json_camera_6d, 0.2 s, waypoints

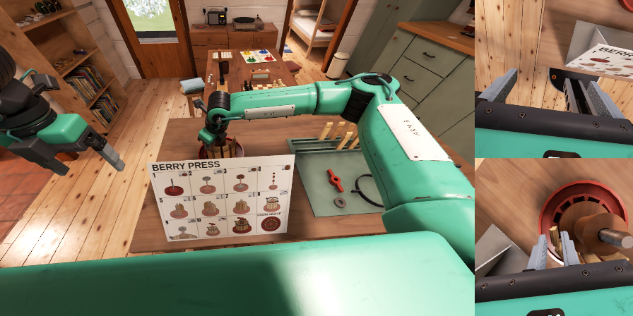R -109 -53 628, -29 43 85, 54 -66 52, 22. L -319 20 343, 0 62 79, 100 -7 5, 110. Base. Camera 619, 0 -61 -79
{"right": {"position": [-0.109, -0.053, 0.628], "rotation": [-0.788, -0.615, 0.044, 0.544, -0.661, 0.517], "gripper": 0.022}, "left": {"position": [-0.319, 0.020, 0.343], "rotation": [-0.091, -0.784, 0.614, 0.996, -0.074, 0.053], "gripper": 0.110}, "base": [0.000, 0.000, 0.000]}

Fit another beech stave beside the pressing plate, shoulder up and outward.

{"right": {"position": [-0.089, -0.058, 0.605], "rotation": [-0.790, -0.611, 0.039, 0.540, -0.665, 0.515], "gripper": 0.022}, "left": {"position": [-0.320, 0.020, 0.343], "rotation": [-0.091, -0.784, 0.614, 0.996, -0.073, 0.054], "gripper": 0.110}, "base": [0.000, 0.000, 0.000]}
